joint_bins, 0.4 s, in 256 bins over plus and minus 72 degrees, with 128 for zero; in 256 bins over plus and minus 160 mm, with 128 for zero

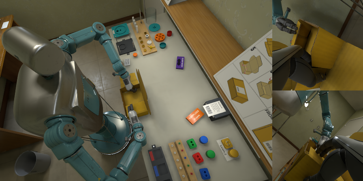R joints 29 54 -60 104 130 -41 -95, 329 -104 64, 0 56 -83, 1 83 56, 71, tips 16 4 124, 21 90 126, 4 90 125. L joints 72 45 -110 113 36 -26 -8, 391 91 20, 41 -1 -91, 9 100 3, 0, tips 16 -37 124, 21 -49 125, 5 -49 123. Torso joints 341. Base. Camera 388 -440 993, 1 47 -88, 96 -26 -13

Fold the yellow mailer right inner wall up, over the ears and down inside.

142 130 113 136 103 137 156 159 128 135 128 128 129 127 128 127 128 128 128 128 128 128 128 128 0 128 128 128 128 128 128 128 128 128 128 128 128 128
